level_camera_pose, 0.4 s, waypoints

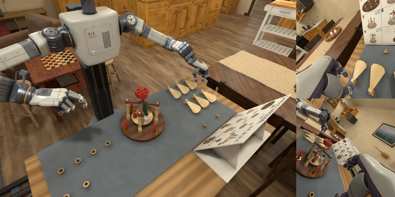R -268 454 427, 40 91 7, 90 -41 16, 70, tips 15 4 124, 24 89 125, 7 89 126, -10 40 66, -21 39 60. L 330 601 831, 9 99 -7, -100 9 1, 12, tips 15 -27 124, 15 -66 125, 6 -43 75, -10 -40 66, -21 -39 60. Base. Camera 746, 1 68 74, 100 -2 0
R433613357540591507590459516070t500500500i500500500m500500500r500500500l500500500 L582650458509599493400509501012t500500500i500500500m500500500r500500500l500500500 B500500500

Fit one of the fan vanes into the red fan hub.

R433614357540591507590459516070t500499500i500501500 L590659460504600502409505458012l501501500
